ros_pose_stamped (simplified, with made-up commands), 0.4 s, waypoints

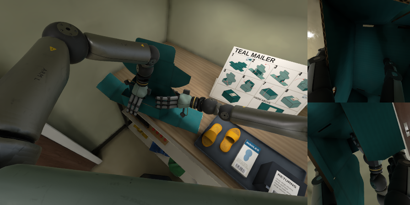R 565 -6 931, 33 93 -18, -84 37 39, 126, tips 0 -85 139, 23 82 142, 0 81 143, -23 82 143. L 541 137 869, -19 19 -96, 92 -32 -25, 126, tips 0 74 146, 23 -74 147, 0 -76 146, -23 -73 147. Base. Head 6 54. Camera 128 6 1481, 58 6 -82, 10 -99 0
right_pose: {position: {x: 0.5655, y: -0.0057, z: 0.9314}, orientation: {x: -0.309, y: 0.703, z: 0.468, w: 0.437}}
right_gripper: {position: 0.1261}
right_thumb: {thumb_x: 0.0000, thumb_y: -0.0849, thumb_z: 0.1395}
right_index: {index_x: 0.0230, index_y: 0.0818, index_z: 0.1420}
right_middle: {middle_x: 0.0000, middle_y: 0.0809, middle_z: 0.1426}
right_ring: {ring_x: -0.0230, ring_y: 0.0816, ring_z: 0.1427}
left_pose: {position: {x: 0.5415, y: 0.1371, z: 0.8690}, orientation: {x: -0.811, y: -0.569, z: 0.025, w: 0.135}}
left_gripper: {position: 0.1261}
left_thumb: {thumb_x: 0.0000, thumb_y: 0.0737, thumb_z: 0.1458}
left_index: {index_x: 0.0230, index_y: -0.0744, index_z: 0.1468}
left_middle: {middle_x: 0.0000, middle_y: -0.0758, middle_z: 0.1460}
left_ring: {ring_x: -0.0230, ring_y: -0.0734, ring_z: 0.1470}
base: {forward: 0.0000, left: 0.0000, turn_left: 0.000}
head: {pan: 0.100, tilt: 0.951}

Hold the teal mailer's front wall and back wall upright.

right_pose: {position: {x: 0.5640, y: -0.0035, z: 0.9197}, orientation: {x: -0.310, y: 0.700, z: 0.474, w: 0.436}}
right_thumb: {thumb_x: 0.0000, thumb_y: -0.0809, thumb_z: 0.1417}
right_index: {index_x: 0.0230, index_y: 0.0817, index_z: 0.1421}
right_middle: {middle_x: 0.0000, middle_y: 0.0813, middle_z: 0.1424}
right_ring: {ring_x: -0.0230, ring_y: 0.0815, ring_z: 0.1427}
left_pose: {position: {x: 0.5416, y: 0.1369, z: 0.8669}, orientation: {x: -0.811, y: -0.569, z: 0.024, w: 0.136}}
left_thumb: {thumb_x: 0.0000, thumb_y: 0.0752, thumb_z: 0.1452}
left_index: {index_x: 0.0230, index_y: -0.0738, index_z: 0.1471}
left_middle: {middle_x: 0.0000, middle_y: -0.0725, middle_z: 0.1477}
left_ring: {ring_x: -0.0230, ring_y: -0.0734, ring_z: 0.1467}
base: {forward: -0.0001, left: 0.0000, turn_left: 0.000}
head: {pan: 0.098, tilt: 0.950}
